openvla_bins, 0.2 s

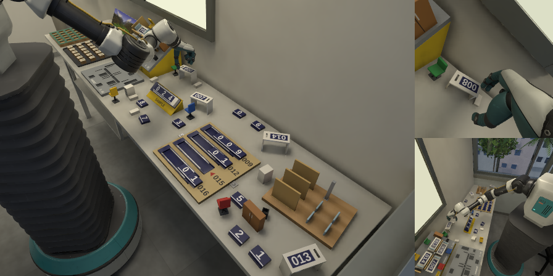R -112 -360 1321, 2 74 67, 72 -48 51, 58, tips 15 10 124, 23 83 126, 7 83 126, -10 40 66, -21 39 59. Base. Camera 754, -1 -74 -68

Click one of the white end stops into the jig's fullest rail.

133 128 127 128 128 128 154 128 128 128 128 128 128 128 128 128 128 128 128 128 128 128 128 128 128
